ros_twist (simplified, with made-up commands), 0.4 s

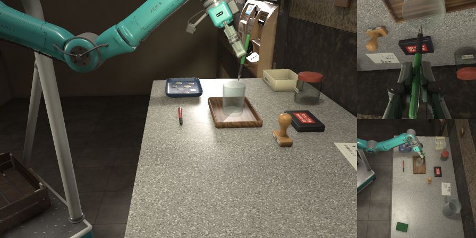R 988 523 194, 49 17 -85, -49 87 -11, 9. Camera 1429 -182 360, -63 65 -41, 72 69 -2

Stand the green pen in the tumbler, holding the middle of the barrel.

twist: {linear: {x: -0.013, y: -0.002, z: -0.076}, angular: {x: 0.00, y: 0.00, z: 0.02}}
gripper: {position: 0.000}
